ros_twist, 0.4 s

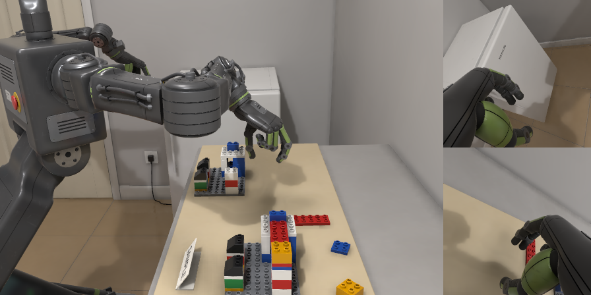R 378 -416 926, 0 0 -100, 55 -84 0, 52, tips 15 13 124, 24 79 125, 6 80 125, -10 41 66, -22 39 59. L 418 302 972, 0 1 -100, -100 -1 0, 42, tips 15 -18 124, 23 -75 125, 6 -75 125, -10 -40 66, -22 -39 59. Base. Camera -263 -1088 1312, 56 74 -36, 78 -62 -5

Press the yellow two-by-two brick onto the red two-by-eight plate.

right_twist: {linear: {x: -0.072, y: -0.248, z: -0.025}, angular: {x: 0.01, y: -0.01, z: -0.37}}
right_gripper: {position: 0.052}
right_thumb: {thumb_x: 0.000, thumb_y: 0.000, thumb_z: 0.000}
right_index: {index_x: 0.000, index_y: 0.000, index_z: 0.000}
right_middle: {middle_x: 0.000, middle_y: 0.000, middle_z: 0.000}
right_ring: {ring_x: 0.000, ring_y: 0.000, ring_z: 0.000}
right_little: {little_x: 0.000, little_y: 0.000, little_z: 0.000}
left_twist: {linear: {x: 0.000, y: 0.000, z: 0.000}, angular: {x: 0.00, y: 0.00, z: 0.00}}
left_gripper: {position: 0.042}
left_thumb: {thumb_x: 0.000, thumb_y: 0.000, thumb_z: 0.000}
left_index: {index_x: 0.000, index_y: 0.000, index_z: 0.000}
left_middle: {middle_x: 0.000, middle_y: 0.000, middle_z: 0.000}
left_ring: {ring_x: 0.000, ring_y: 0.000, ring_z: 0.000}
left_little: {little_x: 0.000, little_y: 0.000, little_z: 0.000}
cmd_vel: {linear: {x: 0.000, y: 0.000}, angular: {z: 0.000}}
